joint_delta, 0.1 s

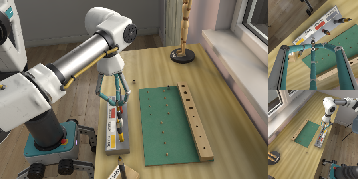R joints 93 70 -79 110 -89 97 -159, 463 -303 901, 0 0 -100, 95 32 0, 12, tips 0 -13 198, 10 6 199, -11 6 199. Torso joints 265. Base. Camera 499 -843 1411, 4 76 -65, 99 -12 -8

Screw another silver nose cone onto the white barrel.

R482502493502486479499488t500506498i489494495m510494496
